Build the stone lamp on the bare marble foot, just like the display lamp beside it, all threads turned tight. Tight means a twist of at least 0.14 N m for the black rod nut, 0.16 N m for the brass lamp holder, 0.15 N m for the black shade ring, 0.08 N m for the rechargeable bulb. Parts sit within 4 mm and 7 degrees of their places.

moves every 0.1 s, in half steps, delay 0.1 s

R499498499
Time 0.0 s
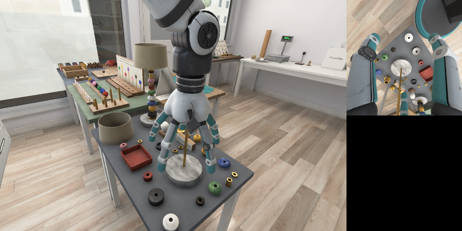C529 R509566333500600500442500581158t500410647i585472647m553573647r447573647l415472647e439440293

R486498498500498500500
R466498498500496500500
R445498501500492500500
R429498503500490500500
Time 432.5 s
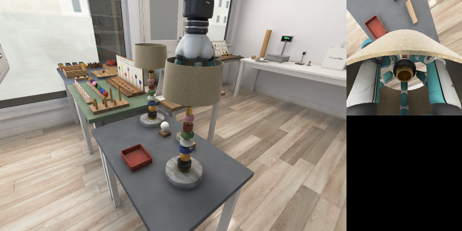C529 R514541370500600500577500436060t500462647i536488647m523531647r478530647l465489646e460408320

R500498497500398500500
R500498497501398501500
R500498497500400500500l499500501
R500498497500400500500
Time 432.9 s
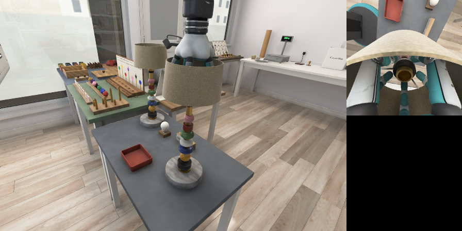C529 R514541370500600500600500508060t500462647i536488647m522531647r478531647l465489646e460408320

R498498496500396500500l499500500
R500498497500394500500
R500496497500394500500
R500498497500394500500
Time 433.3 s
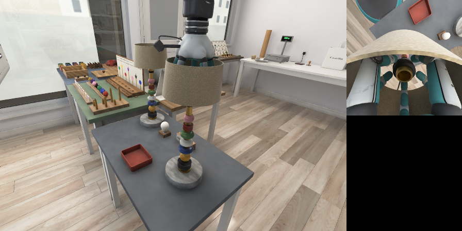C529 R514541370500600500557500582060t500462647i536488647m522531647r478531647l464489647e460408320

R500498497500404500500
R500498497500444500500
R500498497500482500500
hold
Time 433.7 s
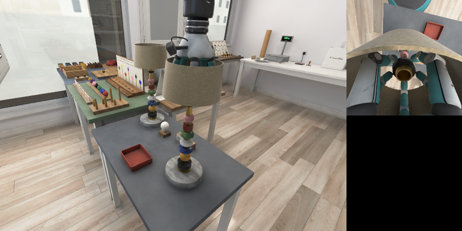C529 R514541370500600500507500600060t500462647i536488647m522531647r478531647l464489646e460408320

hold
R498498496500502500500t500502500i497501500m498497500r501498500l502500500
R498498496500506500500t500505500i495502500m497495500r503496500l505501500
R499498499500518500500i495502500m496495500r503496500
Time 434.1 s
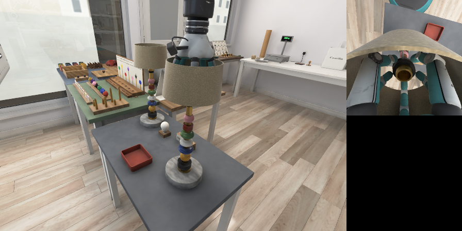C529 R514541370500600500507500600057t500463647i535488647m521530647r478530647l464489646e460408320

R499498499500534500500t500505500i494502500m496495500r503496500l505501500
R500498497500562500500t500505500i494502500m496495500r503495500l505502500
R500498497500590500500t500501499i498501499m498498499r501498499l502501499
R500498497500602500500t500504498i493502497m496494497r504494497l506502498
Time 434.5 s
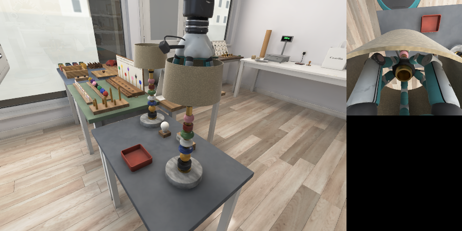C529 R514541370500600500542500591049t500467647i531490648m519526648r481527648l468490647e460408320

R500500497501604499500t500507497i489504495m493490495r507490495l511503496
R500498497501604499500t500509497i487504495m492488494r508488495l513504495
R498498496500598500500i488504495m492489494
R498498496500574500500r507489495
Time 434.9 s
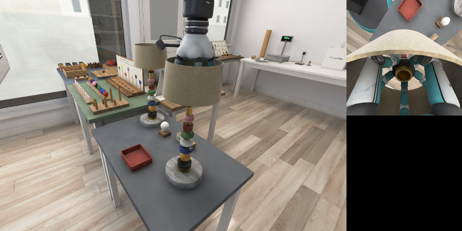C529 R514541371500600500594500535048t500468646i530490647m518525647r481527647l469490647e460408320

R498498496500546500500
R498496496501532501500
R498496496501530501500
R500496497500530500500
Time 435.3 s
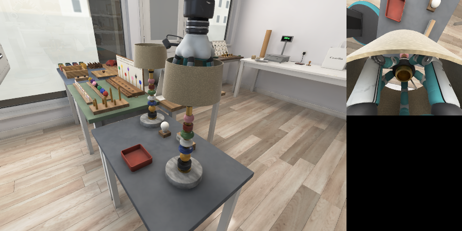C529 R514541371500600500600500500048t500468646i530490647m518525647r482527647l469490647e460408320

R498496496500530500500
R498496496501530499500
R498496496501530499500
R500496497500530500500
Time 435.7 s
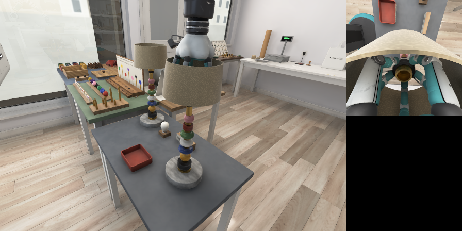C529 R514541370500600500597500477048t500468646i530490647m519525647r482527647l469490646e460408320

R500496497500530500500
R500496497500530500500
R498496496500530500500
R498496496500530500500m491490495r506488495l512503495
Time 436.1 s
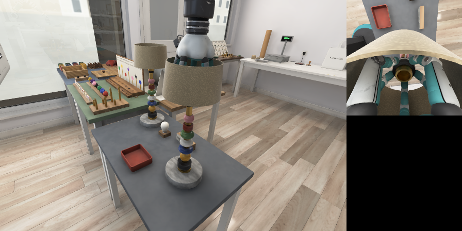C529 R514541370500600500590500456048t500468646i530490647m519525647r482527647l469490646e460408320

R500496497500528500500
R500496497500522500500
R500496497501516499500i488506495m489491495r504487495l512501496
R500498497500498500500
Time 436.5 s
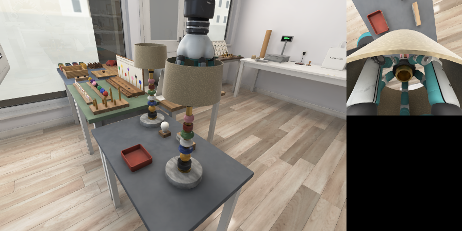C529 R514541370500600500580500441048t500468646i530489647m520524647r483527647l469491646e460408320

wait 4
Rt500507497i490505496m491492496r504489496l510502496
Rt500503499i496502498m496497498r502495498l504501498
Rt500499500i501500500m500501500r500501500l499500500
hold
Rt500499500m500501500r499500500
Rt500499500i501500500m500501500r499500500l499499500
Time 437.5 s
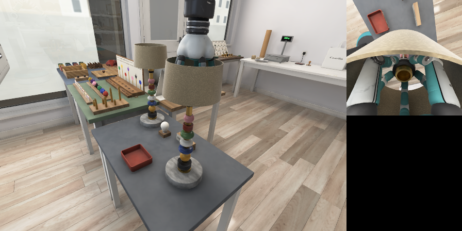C529 R514541370500600500582500442051t500466647i532489647m520526647r481528647l467490647e460408320

Rt500498500i502499500m501502500r498501500l498499500
Rt500495500i506498500m503505500r496504500l495498500
Rt500496500i505499500r497503500l497499500
Rt500498500i503500500
hold
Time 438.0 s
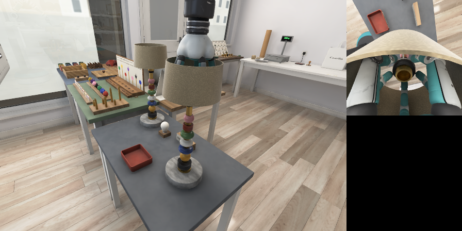C529 R514541370500600499582500442061t500461647i537488647m522531647r478531647l464488647e460408320

hold
R500498497501502499500t500503500i496501500m497496500r502497500l503501500
R500498497501508499500t500505500i494502500m496495500r503495500l505501500
R498498496500518500500t500505500m496495500l505501500
R498498496500528500500t500505500i494502500m496494500r503495500l505502500
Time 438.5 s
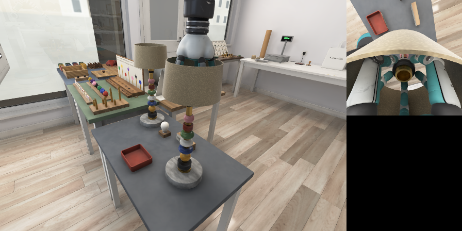C529 R514541370500600500577500437052t500466647i532490647m520527647r480528647l467489647e460408320

R500498497500532500500t500501500i494502500m496494500r503495500l505502500
R500498497500532500500t500502499i497501499m497497498r502498499l502500499
R498498496500532500500t500505498i494503497m493495496r504494497l507500497
R497498497500532500500t500509497i490505495m490493495r506489495l513500495
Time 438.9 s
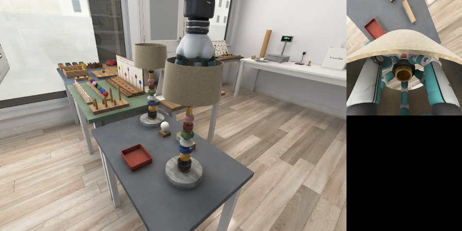C529 R515541370500600500563500422049t500466647i530489647m521524648r482527647l467491647e460408320

R497498497500532500500t500510496i488507494m487492494r506487494l515500494
R498496496500530500500i489508495m486493494r504487495l516498495
R498496496500524500500t500508497m485494494r503486495l516497495
R500498497500494500500i490510495m484494494l515496495
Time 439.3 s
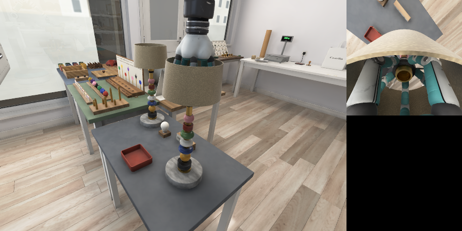C529 R514541370500600499545499411047t500468646i529488647m522523647r484527647l468493646e460408320

Rm483495494r502486495l516495495
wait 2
Ri491509495l516495494
Rt500505498i494506497m492495497r503491497l510500497
Rt500501499i499501499m498499499r501498499l503499499
Rt500499500i501500500m500501500r500501500l499500500
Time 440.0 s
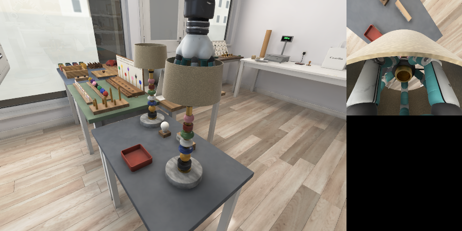C529 R515541370500600499550499413048t500468646i529489646m521524647r482527647l468492647e460408320

Rm500501500r499500500
Rt500499500i501500500m499501500r499500500
Rt500499500m500501500r499500500l499499500
Rt500496500i504499500m501504500r497503500l497498500
Rt500495500i506499500m502507500r496504500l496497500
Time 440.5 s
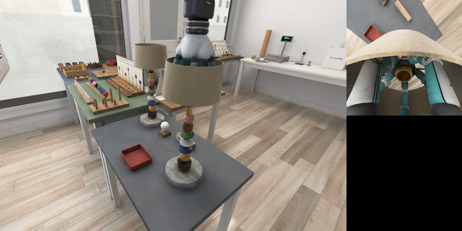C529 R514541370500600499549499413052t500466646i531488647m522525647r481528647l466492647e460408320

Rt500497500i505500500m501506500r497503500l498497500
Rm500503500r498501500
hold
hold
R500472497
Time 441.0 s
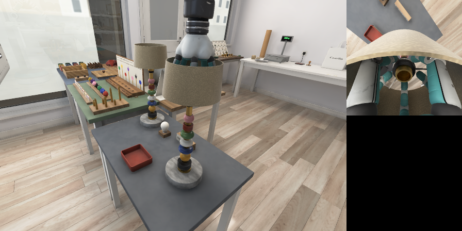C529 R514541370500600499549499413061t500462646i536488647m523531647r477531647l463488647e460408320

R498444496
R498422496
R498414496
R501408499
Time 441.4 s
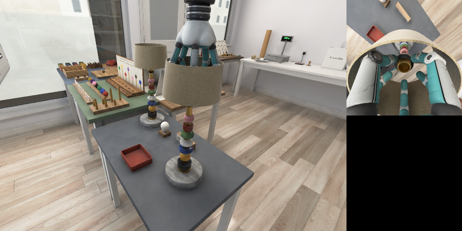C529 R514531370500600499549499413061t500462646i536488647m523531647r477531647l463488647e456404316

R499410501501494501500
R489430517501464501500
R482454537500432500500
R476472552500412500500
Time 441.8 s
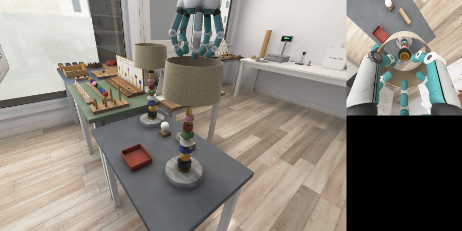C529 R513513372500600500559500419061t500462646i536488647m523531647r477531647l463488647e449399311

R474480558500402500500
R472482559500398500500
R471482558500396500500
R471484558500396500500
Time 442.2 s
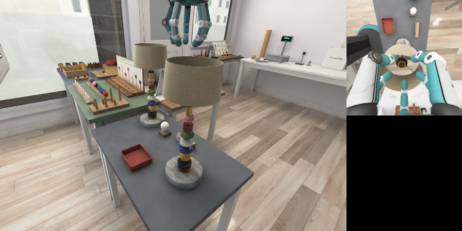C529 R508508385500600500597500477061t500462646i536488647m523531647r477531647l463488647e448401315

R471492560500398500500
R473510565501400501500
R473530565501402501500
R475556562500412500500
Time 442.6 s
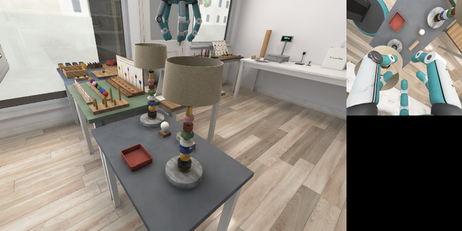C529 R501509401500600500580500560061t500462646i536488647m523531647r477531647l463488647e448406325

R478578559500424500500
R482598552501442501500
R486608544503458500500
R489612539503468500500
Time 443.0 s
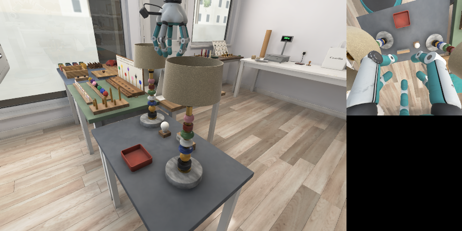C529 R497524413500600499543501590061t500462646i536488647m523531647r477531647l463488647e451414335

R490614537501472499500
R490616534501474499500
R490614534503476500500
R491614533501476501500
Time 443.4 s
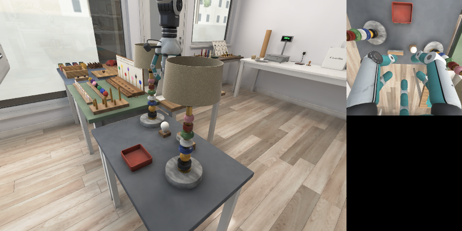C529 R494553423500600499519501598061t500462646i536488647m523531647r477531647l463488647e456433351

R493614534500476500500
R491614536501476499500
R490612537503476500500
R491606533503476500500
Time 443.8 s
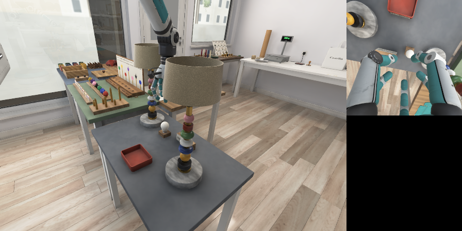C529 R493575430500600499503501600061t500462646i536488647m523531647r477531647l463488647e457449358

R493596529501480499500
R494572521501486499500
R495546514503490500500
R499520504503494500500
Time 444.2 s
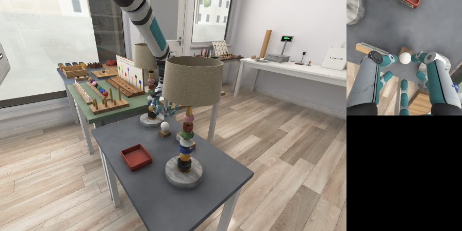C529 R491598437500600499487501599061t500462646i536488647m523531647r477531647l463488647e457474364

hold
R501496499
hold
R500502497t500501500i498501500m498498500r502498500l502501500
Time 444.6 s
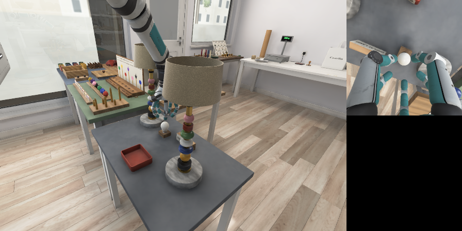C529 R491600438500600500485500599061t500462646i536488647m523531647r477531647l463488647e457475364

R501522499m498498499r501498499l502500499
R501546499t500507498i489504496m493490496r507490496l511503496
R500564497t500501500i499500500m499498500r501498500l502500500
R501564499t500502499i497501499m498497499r502497499l503501499
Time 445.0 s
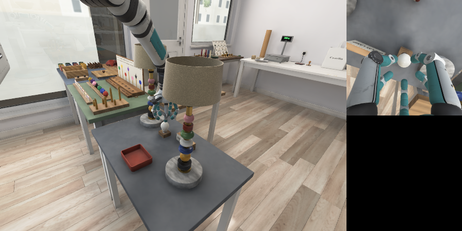C529 R491605438500600500485500599054t500464646i533489646m520528646r480528646l467489646e457481364

R500550497t500509497i488504496m493490496r507491496l511504496
R500530497t500500501i502499501m501502501r498502501l498500501
R499512499
R498504496i508498503m505508503r495507503l492497503
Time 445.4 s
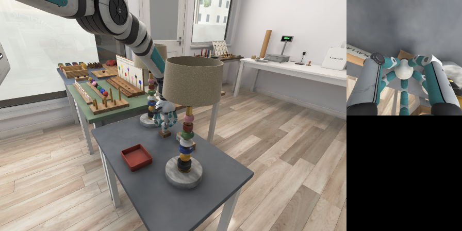C529 R492616438500600500485500599040t500470644i526491644m516522644r484522644l473491644e457494363

Ri504499501m502504501r498503501l496499501
Ri501500500m501501500l499499500
Rt500502500i498501500m499498500r501499500l502500500
Rt500505500i495502500m497496500r503496500l505501500
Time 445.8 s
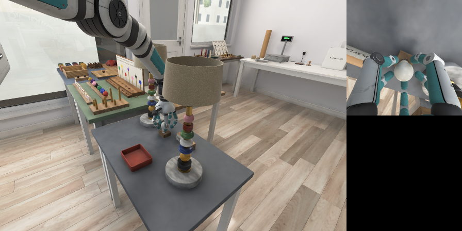C529 R491617438500600500485500599054t500465647i533489647m520528647r479528647l466489646e457495363

Rt500505500m497496500
Rt500505500i495501500m497496500r503496500l504502500
Rt500505500i495501500m497496500r503496500l505502500
Rt500505500i495501500m497496500r503496500
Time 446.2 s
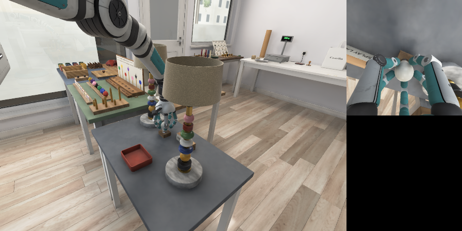C529 R491617438500600500485500599043t500471647i528491647m517524647r482524647l471491647e457495363

Rt500500499i495502500m500499500r501500500l505502500
Rt500503498i496501498m497496498r503497498l503501498
Rt500506497i493502496m495493496r505493496l507502496
hold
hold
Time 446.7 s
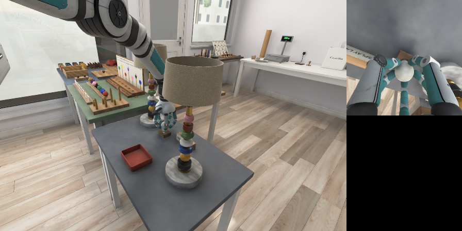C529 R491617438500600500485500599040t500473646i526491647m516523647r483523647l473491646e457495363

Rl506502498
hold
hold
R500484497
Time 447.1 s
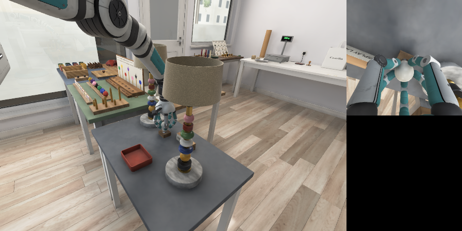C529 R491617438500600500485500599039t500473646i526492646m516522646r483523646l473491646e457495363

R500470497
R500464497
R498462496
R498446496500498500500
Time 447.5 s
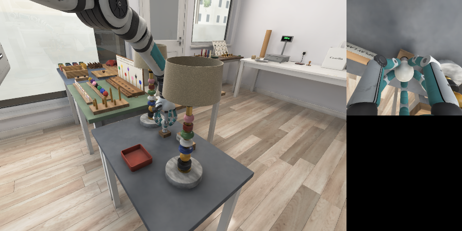C529 R492613438500600500485500599039t500473646i526492646m516522646r483523646l473491646e457489363

R501426493500494500500
R502404483500484500500
R503390470500474500500
R503382465500468500500
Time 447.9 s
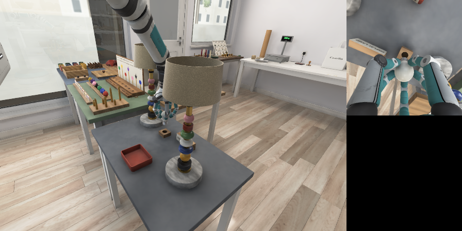C529 R492598437500600500479500598039t500473646i526492646m516522646r483523646l473491646e458472363

R503380465499466501500
R503380467499466501500
R504382466497466500500
R504382466499466499500
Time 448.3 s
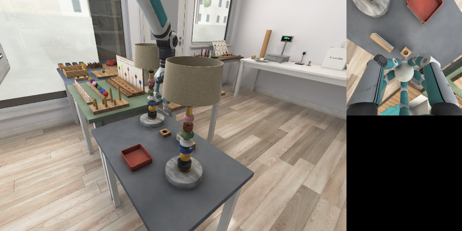C529 R493569429500600501453499588039t500473646i526492646m516522646r483523646l473491646e456441355

R504382466500466500500
R504382466499466501500
R504382466499466501500
R504382466499466501500
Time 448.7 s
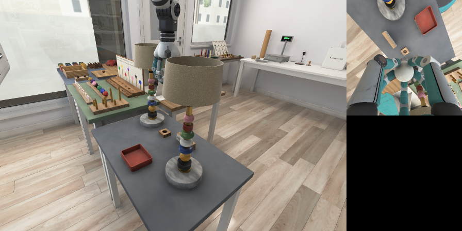C529 R494547423500600500434500575039t500473646i526492646m516522646r483523646l473491646e454427347

R504382466499466499500
R506382464499466499500
R507384460499464501500
R514392447499456501500
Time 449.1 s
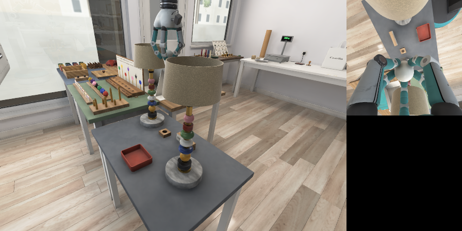C529 R495518415500600500415500553039t500473646i526492646m516522646r483523646l473491646e449410333

R522406433500448500500
R530430418500440500500
R538454407499434501500
R543478401499432501500
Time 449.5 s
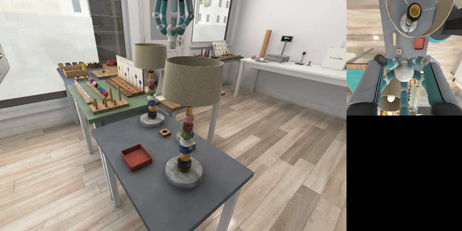C529 R499502402500600501402500521039t500473646i526492646m516522646r483523646l473491646e446403322

R546496398499432499500
R547506396499434499500
R545514402500438500500m497494497l506503497
R533542429500456500500
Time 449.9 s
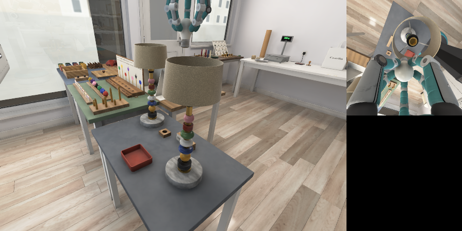C529 R511500378500600500406500465039t500473646i526492646m516522646r483523646l473491646e446398309

R518566460499474499500
R508564483
R500546494
R497522497
